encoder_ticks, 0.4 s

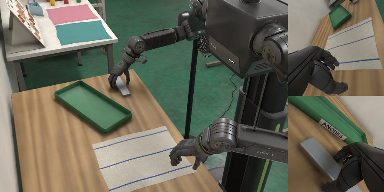R joints -25 44 13 112 49 -52 -6, 389 -386 14, 0 1 -100, 98 19 0, 60, tips 13 3 105, 18 75 105, 3 76 106, -10 76 102, -24 78 91. L joints -9 61 -3 126 75 -62 -25, 380 250 114, 1 -2 -100, -57 82 -2, 40, tips 13 -13 105, 18 -65 105, 3 -66 105, -10 -66 102, -23 -68 92. Torso joints 782. Base. Camera 757 861 860, -30 -76 -58, -93 36 0
1758,2553,2196,3319,2610,1458,1978,60,13,3,105,18,75,105,3,76,106,-10,76,102,-24,78,91,1942,2737,2015,3487,2896,1342,1760,40,13,-13,105,18,-65,105,3,-66,105,-10,-66,102,-23,-68,92,782,0,0,2048

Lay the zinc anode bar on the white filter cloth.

1761,2550,2190,3310,2608,1466,1973,60,13,3,105,18,76,105,4,75,106,-10,76,102,-24,78,91,1941,2737,2014,3488,2895,1343,1761,40,13,-13,105,18,-65,105,3,-66,105,-10,-66,102,-23,-68,92,782,0,0,2048
